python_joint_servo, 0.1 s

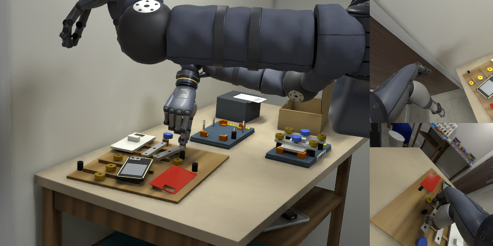R joints 34 36 -12 65 74 -102 -92, 518 -351 65, -2 0 -100, -6 100 0, 14, tips 15 26 124, 15 67 126, 6 43 74, -10 40 66, -22 39 59. L joints 86 13 -67 86 49 -97 62, 611 -3 357, 0 0 -100, -100 0 0, 96, tips 15 12 123, 21 -106 124, 4 -106 125, -13 -107 122, -28 -104 102. Torso joints 751. Base. Camera 72 1142 578, 28 -92 -29, -95 -30 6
right.servo_j([0.587, 0.626, -0.208, 1.143, 1.290, -1.774, -1.603])
right.gripper.move(0.014)
right.move_thumb(0.015, 0.026, 0.124)
right.move_index(0.015, 0.067, 0.126)
right.move_middle(0.006, 0.043, 0.074)
right.move_ring(-0.010, 0.040, 0.066)
right.move_little(-0.022, 0.039, 0.059)
left.servo_j([1.507, 0.219, -1.167, 1.498, 0.861, -1.693, 1.089])
left.gripper.move(0.096)
left.move_thumb(0.015, 0.012, 0.123)
left.move_index(0.021, -0.106, 0.124)
left.move_middle(0.004, -0.106, 0.125)
left.move_ring(-0.013, -0.107, 0.122)
left.move_little(-0.028, -0.104, 0.102)
torso.move(0.751)
base.move(0.000, 0.000, 0.000)

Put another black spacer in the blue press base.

right.servo_j([0.592, 0.615, -0.225, 1.138, 1.283, -1.771, -1.643])
right.move_thumb(0.015, 0.027, 0.124)
right.move_middle(0.006, 0.044, 0.074)
right.move_little(-0.021, 0.039, 0.059)
left.servo_j([1.507, 0.219, -1.166, 1.499, 0.862, -1.693, 1.089])
